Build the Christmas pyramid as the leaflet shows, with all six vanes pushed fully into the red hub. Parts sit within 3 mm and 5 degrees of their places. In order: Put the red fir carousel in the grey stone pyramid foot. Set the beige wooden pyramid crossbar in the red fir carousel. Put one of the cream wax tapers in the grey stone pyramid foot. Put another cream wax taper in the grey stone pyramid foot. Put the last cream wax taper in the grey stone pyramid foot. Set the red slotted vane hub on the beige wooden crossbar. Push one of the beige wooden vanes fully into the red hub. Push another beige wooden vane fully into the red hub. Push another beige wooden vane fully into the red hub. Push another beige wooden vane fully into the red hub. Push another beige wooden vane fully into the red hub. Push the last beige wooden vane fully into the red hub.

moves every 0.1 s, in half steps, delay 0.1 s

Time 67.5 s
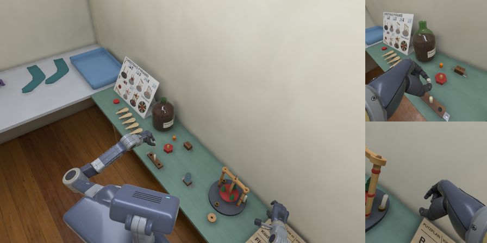C547 R627792382509584554543447574016t515525624i515568625m507543574r490540566l478539559e580796273 L481786469554584505505502400003t515466624i516443626m507455563r490457556l478458551e393764396

R439508559498490476500 L593498465500532500500e536494542
R460504539499494484500 L593498465500532500500e541490546
R479500520500496490500 L593498463500532500500e546492545
R491500506 L595500463500532498500e552496544
L595498463500530498500e556494543
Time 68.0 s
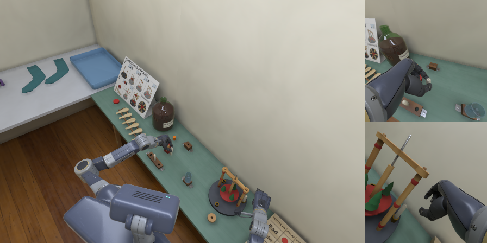C547 R616793394520582554528442577016t515525624i515568625m507543574r490540566l478539559e578798278 L507786459553584487474502403003t515466624i516443626m507455563r490457556l478458551e405762408

L595498463500530500500e560494542
L593498465500532500500e566492541
L593498465500532500500e572494538
L595500465500530498500e575494534
L595502463500530498500
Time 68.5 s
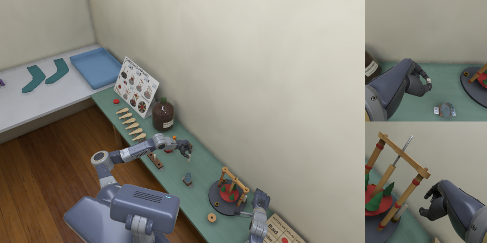C547 R616793394520582554528442577016t515525624i515568625m507543574r490540566l478539559e578798278 L533786449546584472446501416003t515466624i516442626m507455563r490457556l478458551e423760419

L593506463502532500500
L593510463502532500500
L593514465500530500500e593500512
L593516465500530498500e596500505
L593518465502530498500e599502497
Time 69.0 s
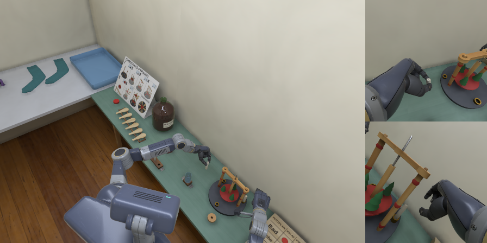C547 R616793394520582554528442577016t515525624i515568625m507543574r490540566l478539559e578798278 L559789439536584459423501436003t515466624i516442626m507455563r490457556l478458551e449760423

L591520464500530500500
L582524467500526500500
L567532474502520498500
L542534483502514498500
L517528491
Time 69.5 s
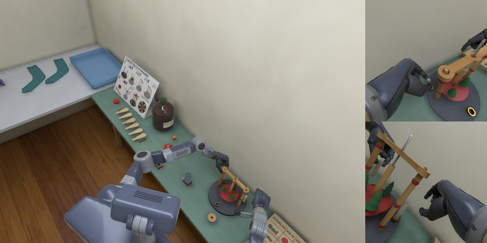C547 R616793394520582554528442577016t515525624i515568625m507543574r490540566l478539559e578798278 L581797431525584452410502457003t516466624i516442626m507455563r490457556l478458551e472762418

L500518498
hold
L496500501
hold
hold
L500506500
